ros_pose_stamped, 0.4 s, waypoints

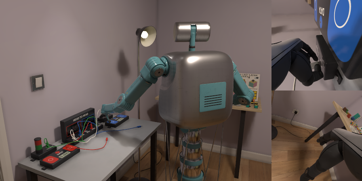R 366 -360 -12, 0 0 -100, 100 0 0, 96, tips 15 -12 123, 21 106 124, 4 106 125. L 630 421 37, 66 39 -64, -61 77 -17, 4, tips 15 -34 106, 18 -61 109, 7 -45 62. Base. Camera -1035 806 657, 90 -37 -23, -38 -92 -1
right_pose: {position: {x: 0.3657, y: -0.3601, z: -0.0118}, orientation: {x: 0.707, y: 0.707, z: 0.001, w: 0.001}}
right_gripper: {position: 0.0960}
right_thumb: {thumb_x: 0.0151, thumb_y: -0.0120, thumb_z: 0.1231}
right_index: {index_x: 0.0212, index_y: 0.1056, index_z: 0.1243}
right_middle: {middle_x: 0.0041, middle_y: 0.1063, middle_z: 0.1253}
left_pose: {position: {x: 0.6304, y: 0.4210, z: 0.0372}, orientation: {x: -0.331, y: 0.843, z: 0.066, w: 0.419}}
left_gripper: {position: 0.0044}
left_thumb: {thumb_x: 0.0152, thumb_y: -0.0337, thumb_z: 0.1061}
left_index: {index_x: 0.0181, index_y: -0.0608, index_z: 0.1092}
left_middle: {middle_x: 0.0065, middle_y: -0.0454, middle_z: 0.0624}
base: {forward: 0.0000, left: 0.0000, turn_left: 0.000}

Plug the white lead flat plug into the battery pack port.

right_pose: {position: {x: 0.3667, y: -0.3596, z: -0.0126}, orientation: {x: 0.707, y: 0.707, z: 0.000, w: 0.000}}
right_thumb: {thumb_x: 0.0150, thumb_y: -0.0120, thumb_z: 0.1231}
left_pose: {position: {x: 0.6306, y: 0.4208, z: 0.0403}, orientation: {x: -0.321, y: 0.851, z: 0.088, w: 0.406}}
left_gripper: {position: 0.0000}
left_thumb: {thumb_x: 0.0207, thumb_y: -0.0570, thumb_z: 0.0902}
left_index: {index_x: 0.0238, index_y: -0.0358, index_z: 0.0892}
left_middle: {middle_x: 0.0066, middle_y: -0.0454, middle_z: 0.0623}
base: {forward: -0.0003, left: 0.0006, turn_left: 0.000}
